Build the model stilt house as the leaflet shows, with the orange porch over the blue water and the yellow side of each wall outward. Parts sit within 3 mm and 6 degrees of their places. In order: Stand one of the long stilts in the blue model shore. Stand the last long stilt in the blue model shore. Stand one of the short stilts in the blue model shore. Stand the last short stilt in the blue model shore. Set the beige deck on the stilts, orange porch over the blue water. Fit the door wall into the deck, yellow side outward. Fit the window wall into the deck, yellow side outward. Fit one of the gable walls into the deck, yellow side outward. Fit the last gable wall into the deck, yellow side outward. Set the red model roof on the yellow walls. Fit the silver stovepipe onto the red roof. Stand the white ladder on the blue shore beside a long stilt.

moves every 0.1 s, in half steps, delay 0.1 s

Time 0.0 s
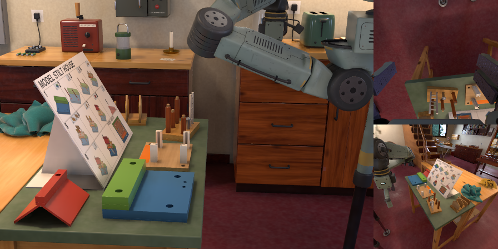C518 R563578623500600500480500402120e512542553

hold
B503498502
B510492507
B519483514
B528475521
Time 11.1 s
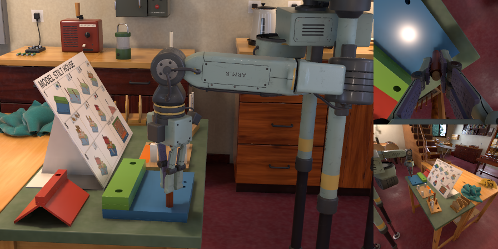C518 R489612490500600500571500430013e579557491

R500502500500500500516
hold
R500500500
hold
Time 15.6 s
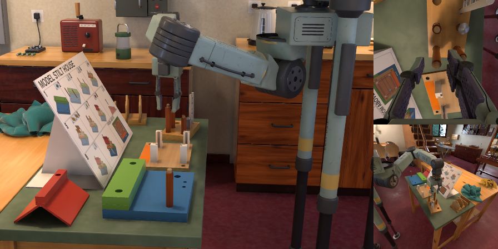C518 R484606618500600500597500474039e491545528

R500524500
hold
hold
R500500500
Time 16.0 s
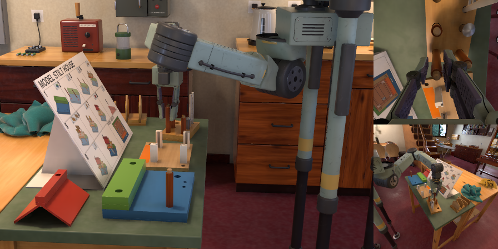C518 R484612618500600500597500474025e490547528

R500500500500500500483
hold
hold
hold
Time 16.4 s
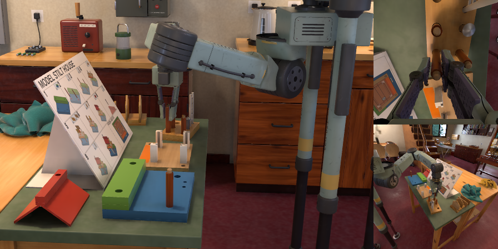C518 R484612618500600500597500474015e490547528

hold
hold
hold
hold
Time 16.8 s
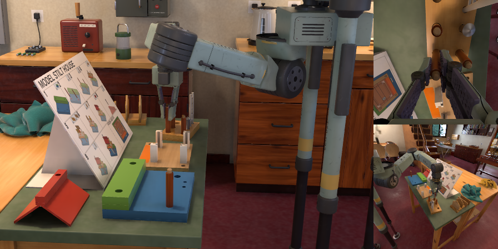C518 R484612618500600500597500474014e490547528

hold
hold
R500476500
R501450494
R503434470
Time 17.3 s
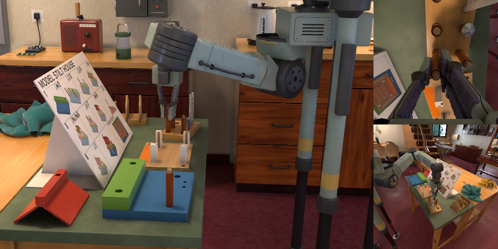C518 R484610618500600500597500474013e490546528

R506432444
R508448420
R510466405
R511480395
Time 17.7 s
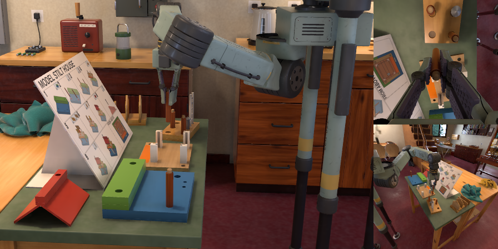C518 R485597607499600501597501474013e499543518

R510488390
R509494394
R511498395e607510443
R511502393e626488451
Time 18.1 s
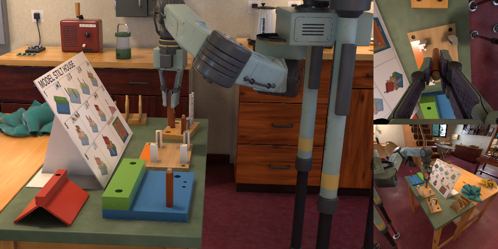C518 R487593584499600501597501474013e518550501

R512504391e629490459
R511508393498500500500e622496471
R509512394e613502480
R509516392e602514487
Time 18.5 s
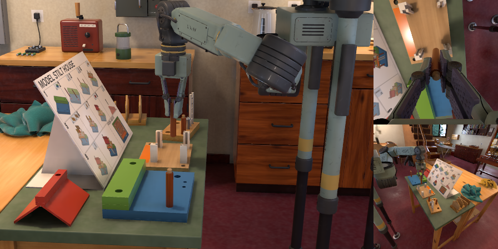C518 R489594562500600501596500474013e545549492

R509520396e595504496
R509528400e587508499
R509534412
R507540436
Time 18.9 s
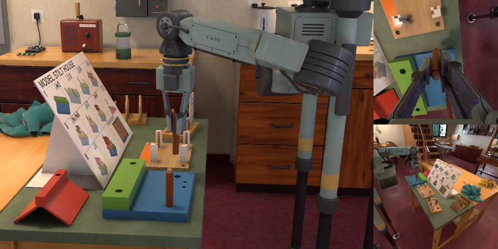C518 R492598539500600500596500474013e566552490

R504540466
R501526490
hold
hold
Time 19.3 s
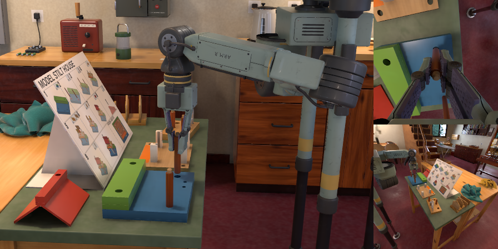C518 R493606530500600500597500474013e572558489

hold
R498502500
R498506500
R500510500
R500510500
